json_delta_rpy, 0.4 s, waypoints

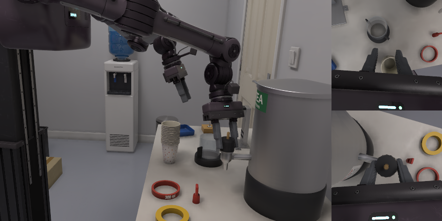R 599 -59 174, 18 -38 -91, -89 -45 1, 39. L 459 168 252, 42 -7 -91, -16 -99 0, 36. Base. Camera 529 -835 475, -14 96 -26, 99 15 3

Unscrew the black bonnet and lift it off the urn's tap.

{"right": {"position": {"x": 2.4, "y": -1.6, "z": 2.4}, "rotation": {"roll": 0.3, "pitch": -0.4, "yaw": 33.9}, "grip": 0.27}, "left": {"position": {"x": -0.4, "y": -0.1, "z": 0.2}, "rotation": {"roll": 0.1, "pitch": 0.0, "yaw": 0.0}}, "base": {"forward": 0.0, "left": -0.1, "turn_left": 0.0}}
